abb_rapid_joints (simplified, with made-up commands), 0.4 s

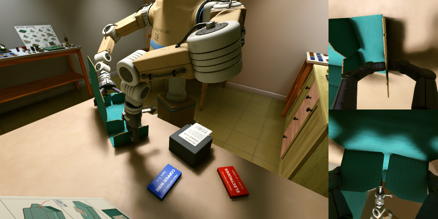R joints 64 44 -106 93 -13 18 -50, 366 -97 34, 6 83 -55, -99 -1 -12, 126, tips 0 -82 140, 0 84 138. L joints 82 44 -103 108 -57 -8 59, 368 214 48, 8 -28 -96, 2 96 -28, 0, tips 0 15 128, 0 -1 127. Torso joints 548. Base. Camera 485 678 465, -43 -72 -54, -87 50 2
T_ROB_R: MoveAbsJ [63.9,43.9,-106.4,92.7,-13.3,18.1,-49.8], v10, fine, tool0;
T_ROB_R: g_MoveTo 126.1;
T_ROB_R: Set_thumb [0.0,-82.4,139.5];
T_ROB_R: Set_index [0.0,84.4,138.5];
T_ROB_L: MoveAbsJ [81.9,44.5,-102.7,108.0,-57.2,-8.2,58.9], v10, fine, tool0;
T_ROB_L: g_MoveTo 0.0;
T_ROB_L: Set_thumb [0.0,14.5,128.2];
T_ROB_L: Set_index [0.0,-1.5,126.9];
Set_torso [547.6];
Set_base [0.0,0.0,0.0];

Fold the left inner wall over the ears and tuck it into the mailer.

T_ROB_R: MoveAbsJ [63.8,43.9,-106.4,92.8,-13.1,17.9,-50.0], v10, fine, tool0;
T_ROB_R: Set_thumb [0.0,-53.7,148.4];
T_ROB_R: Set_index [0.0,33.5,148.4];
T_ROB_L: MoveAbsJ [82.2,44.6,-102.6,108.6,-57.5,-8.1,59.4], v10, fine, tool0;
T_ROB_L: Set_thumb [0.0,-3.4,119.0];
T_ROB_L: Set_index [0.0,19.2,111.8];
Set_base [0.2,0.0,0.0];
